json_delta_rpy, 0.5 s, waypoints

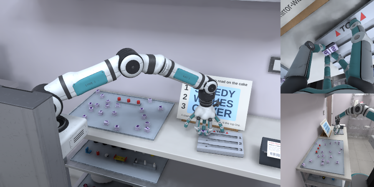R 526 -538 37, 0 0 -100, -99 -12 0, 27, tips 0 -22 146, 90 -29 145, 12 17 146, -12 17 146, -89 -29 145. Base. Camera -716 -707 860, 83 34 -45, 37 -93 -2

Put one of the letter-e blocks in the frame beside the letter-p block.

{"arm": {"position": {"x": -0.2, "y": 1.7, "z": 7.0}, "grip": 0.20, "thumb": {"thumb_x": 0.0, "thumb_y": -0.4, "thumb_z": 0.1}, "index": {"index_x": 21.2, "index_y": -7.1, "index_z": -14.3}, "middle": {"middle_x": 1.7, "middle_y": 1.7, "middle_z": 0.0}, "ring": {"ring_x": -1.3, "ring_y": 1.6, "ring_z": 0.0}, "little": {"little_x": -21.5, "little_y": -7.0, "little_z": -14.1}}}
